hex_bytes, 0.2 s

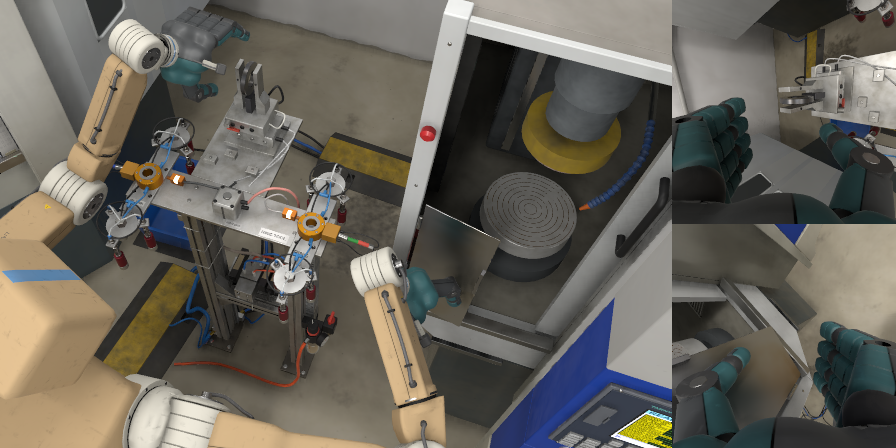R 226 1224 563, 45 88 12, -82 46 -33, 99, tips 0 -64 180, 43 61 184, 14 61 184, -14 61 184, -43 61 184. L -219 1009 1053, 39 68 62, -26 73 -63, 105, tips 0 67 180, 43 -64 183, 14 -64 183, -14 -64 183, -43 -64 183. Camera 1350, 3 84 54, 100 -4 0

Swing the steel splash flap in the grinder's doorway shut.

77275685281677E8365D4800800800800800800800800800800800800800800800800800800800800800530800800800800800800800800800800800800800800800
